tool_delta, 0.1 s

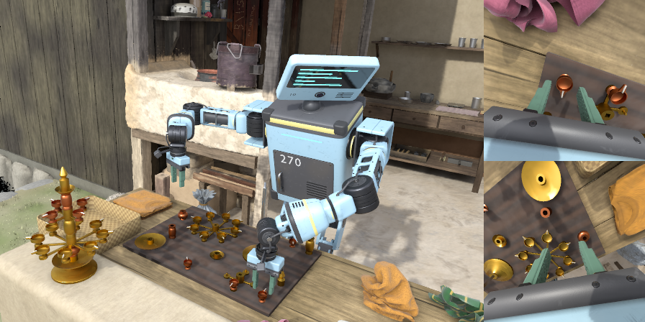R -237 663 1526, 0 100 0, -64 0 77, 50. L 109 831 1076, -1 100 0, -89 -1 46, 46. Base. Camera 900, 2 34 94, 100 -5 0

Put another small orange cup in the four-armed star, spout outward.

R500500501500500500500 L500500503 B500500500
